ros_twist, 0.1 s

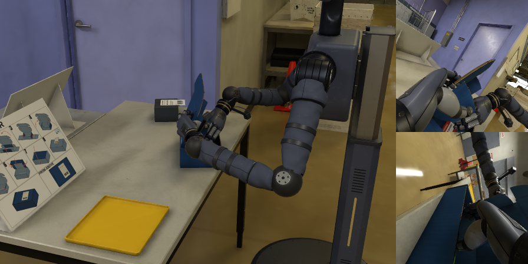R 465 49 817, 52 30 -80, -31 94 15, 60, tips 13 9 124, 21 84 125, 4 84 125, -13 86 122, -28 87 109. L 464 144 945, -14 -97 -20, -93 20 -32, 62, tips 15 -9 125, 21 -86 126, 4 -86 125, -13 -85 122, -28 -87 110. Base. Camera -48 1661 1572, 30 -87 -39, -95 -32 1

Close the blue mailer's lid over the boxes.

right_twist: {linear: {x: 0.000, y: 0.000, z: 0.000}, angular: {x: 0.00, y: 0.00, z: 0.00}}
right_gripper: {position: 0.062}
right_thumb: {thumb_x: 0.000, thumb_y: 0.000, thumb_z: 0.000}
right_index: {index_x: 0.000, index_y: 0.000, index_z: 0.000}
right_middle: {middle_x: 0.000, middle_y: 0.000, middle_z: 0.000}
right_ring: {ring_x: 0.000, ring_y: 0.000, ring_z: 0.000}
right_little: {little_x: 0.000, little_y: 0.000, little_z: 0.000}
left_twist: {linear: {x: -0.070, y: -0.040, z: -0.015}, angular: {x: 0.29, y: -0.56, z: -0.14}}
left_gripper: {position: 0.057}
left_thumb: {thumb_x: 0.003, thumb_y: -0.031, thumb_z: -0.001}
left_index: {index_x: 0.000, index_y: 0.000, index_z: 0.000}
left_middle: {middle_x: -0.001, middle_y: 0.011, middle_z: 0.000}
left_ring: {ring_x: 0.000, ring_y: 0.025, ring_z: 0.000}
left_little: {little_x: 0.000, little_y: 0.020, little_z: 0.000}
cmd_vel: {linear: {x: 0.000, y: 0.000}, angular: {z: 0.00}}
